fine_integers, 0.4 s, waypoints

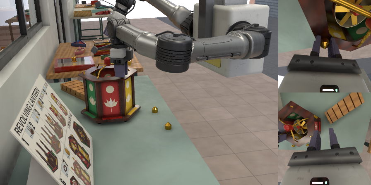R 466 -240 321, 52 -1 -85, -1 -100 0, 27. L 482 22 206, 0 0 -100, -54 -84 0, 25. Base. Camera 768 1149 548, -28 -90 -35, -95 31 -3
46628,-24011,32058,30202,-147,8462,2695,48211,2152,20626,30104,-8913,-25,2474,0,0,0

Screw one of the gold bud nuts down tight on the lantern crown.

46637,-23984,32056,30204,-148,8463,2695,48230,2258,20630,22773,-21611,-116,2096,2,-4,-1
